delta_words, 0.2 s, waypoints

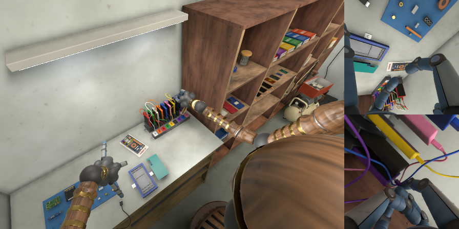R 33 833 962, -46 34 82, -13 -94 31, 0, tips 0 33 117, 10 4 176, 0 -8 151, -10 4 176. L -340 832 371, -10 87 49, -93 10 -36, 29, tips 0 24 163, 144 0 159, 0 -25 163, -146 0 158. Base. Camera 1020, -2 74 67, 100 3 0

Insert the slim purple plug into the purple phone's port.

R right 1 down 6 tipaway 0t500502505i479496486m500487488r520496486 L away 1t500500500i503500498m500500500r499500500 B500500500
